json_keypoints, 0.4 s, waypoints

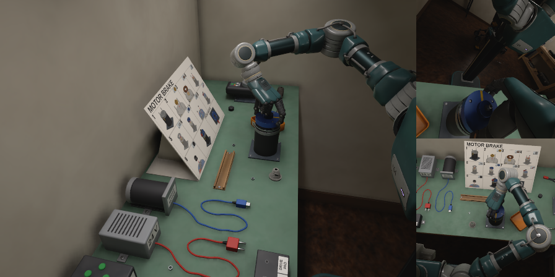R 429 -276 152, -1 -1 -100, -87 50 0, 79, tips 15 0 125, 24 94 126, 6 93 126, -10 43 56, -22 42 51. Base. Camera 387 578 682, 23 -77 -59, -96 -26 -4
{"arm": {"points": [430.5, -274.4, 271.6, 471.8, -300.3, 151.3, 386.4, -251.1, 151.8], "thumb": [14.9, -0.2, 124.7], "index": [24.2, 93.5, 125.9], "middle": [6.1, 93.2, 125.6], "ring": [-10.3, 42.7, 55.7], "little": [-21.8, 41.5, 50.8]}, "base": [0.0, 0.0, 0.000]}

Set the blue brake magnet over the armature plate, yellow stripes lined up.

{"arm": {"points": [430.4, -274.7, 264.8, 472.0, -300.5, 144.6, 386.1, -251.1, 145.0], "thumb": [14.9, -1.4, 124.7], "index": [23.9, 94.8, 125.8], "middle": [6.1, 94.4, 125.6], "ring": [-10.6, 42.2, 56.0], "little": [-21.4, 41.5, 50.8]}, "base": [0.0, 0.2, 0.000]}
